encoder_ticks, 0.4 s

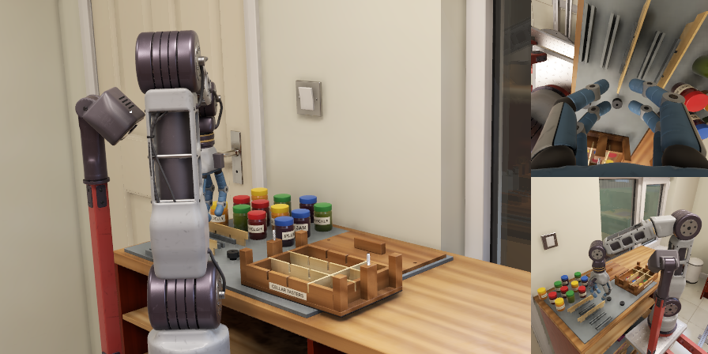R joints -52 -6 119 0 67 27, 542 280 108, 0 -1 -100, 91 41 0, 27, tips 19 -22 147, 18 21 146, -18 21 146, -18 -21 147. Torso joints 246. Base. Camera -418 -1314 601, 56 80 -22, 81 -58 -5
1460,1984,3403,2044,2807,2360,27,19,-22,147,18,21,146,-18,21,146,-18,-21,147,246,0,0,2048

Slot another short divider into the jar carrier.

1379,2087,3323,2050,2780,2611,27,19,-22,147,18,22,147,-18,22,147,-18,-21,147,246,0,0,2048
